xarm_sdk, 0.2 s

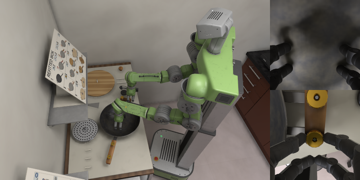R 462 -35 102, 1 0 -100, 18 -98 0, 22, tips 19 -19 147, 18 20 147, -18 6 144, -18 -8 144. L 489 166 31, 0 0 -100, 13 -99 0, 70, tips 18 43 147, 18 -43 147, -18 -43 147, -18 43 147. Base. Camera 200 825 1327, 16 -61 -78, -96 -29 2
right.set_servo_cartesian([462.5, -35.0, 101.9, -179.8, -0.4, 10.4])
right.set_gripper_position(150)
right.move_thumb(19.0, -18.7, 147.4)
right.move_index(18.4, 19.6, 147.1)
right.move_middle(-18.4, 6.1, 143.5)
right.move_ring(-18.4, -8.4, 143.7)
left.set_servo_cartesian([489.0, 166.3, 30.7, 179.9, -0.3, 7.2])
left.set_gripper_position(475)
left.move_thumb(18.3, 43.2, 146.8)
left.move_index(18.4, -43.2, 146.7)
left.move_middle(-18.4, -43.3, 146.6)
left.move_ring(-18.4, 43.1, 146.7)
base.move(0.0, 0.0, 0.0)

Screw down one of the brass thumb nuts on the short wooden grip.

right.set_servo_cartesian([463.3, -36.4, 101.6, -179.8, -0.4, 15.9])
right.set_gripper_position(167)
right.move_thumb(19.0, -18.9, 146.4)
right.move_index(18.4, 21.6, 147.1)
right.move_middle(-18.4, 8.1, 143.5)
right.move_ring(-18.4, -10.4, 143.7)
left.set_servo_cartesian([486.1, 167.0, 17.8, 180.2, -0.1, 7.4])
left.set_gripper_position(483)
left.move_thumb(18.3, 43.1, 146.8)
left.move_index(18.4, -44.7, 146.6)
left.move_middle(-18.4, -44.3, 147.6)
left.move_ring(-18.4, 46.7, 148.3)
